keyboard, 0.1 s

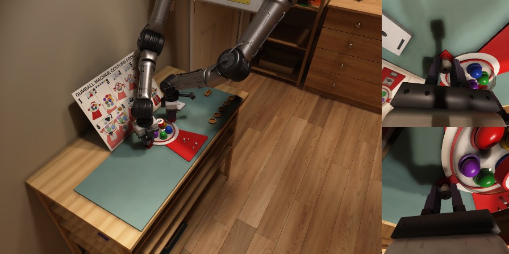R -187 948 913, 1 100 0, 84 0 54, 25. L -87 950 1080, 0 100 0, 6 0 -100, 25. Base. Camera 999, 0 69 72, 100 0 0

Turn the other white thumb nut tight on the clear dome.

R> s1 q11 z15 L> q10 z15
